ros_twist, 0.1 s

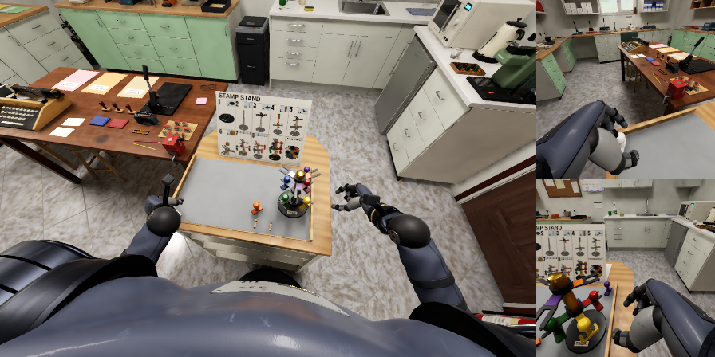R 411 -180 185, 18 57 -80, 96 -29 1, 26, tips 15 19 124, 15 76 126, 6 44 74, -10 40 66, -21 40 59. L 351 386 138, 55 0 -83, -1 -100 -1, 26, tips 15 -19 124, 15 -76 126, 6 -44 74, -10 -40 66, -21 -39 60. Base. Head 8 57. Camera 119 10 716, 54 8 -84, 14 -99 0

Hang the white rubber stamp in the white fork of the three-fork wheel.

right_twist: {linear: {x: 0.000, y: 0.000, z: 0.000}, angular: {x: 0.00, y: 0.00, z: 0.00}}
right_gripper: {position: 0.026}
right_thumb: {thumb_x: 0.000, thumb_y: 0.000, thumb_z: 0.000}
right_index: {index_x: 0.000, index_y: 0.000, index_z: 0.000}
right_middle: {middle_x: 0.000, middle_y: 0.000, middle_z: 0.000}
right_ring: {ring_x: 0.000, ring_y: 0.000, ring_z: 0.000}
right_little: {little_x: 0.000, little_y: 0.000, little_z: 0.000}
left_twist: {linear: {x: -0.036, y: 0.112, z: -0.066}, angular: {x: -0.07, y: 0.13, z: 0.37}}
left_gripper: {position: 0.026}
left_thumb: {thumb_x: 0.000, thumb_y: 0.000, thumb_z: 0.000}
left_index: {index_x: 0.000, index_y: 0.000, index_z: 0.000}
left_middle: {middle_x: 0.000, middle_y: 0.000, middle_z: 0.000}
left_ring: {ring_x: 0.000, ring_y: 0.000, ring_z: 0.000}
left_little: {little_x: 0.000, little_y: 0.000, little_z: 0.000}
cmd_vel: {linear: {x: 0.000, y: 0.000}, angular: {z: 0.00}}
head: {pan: 0.00, tilt: 0.00}
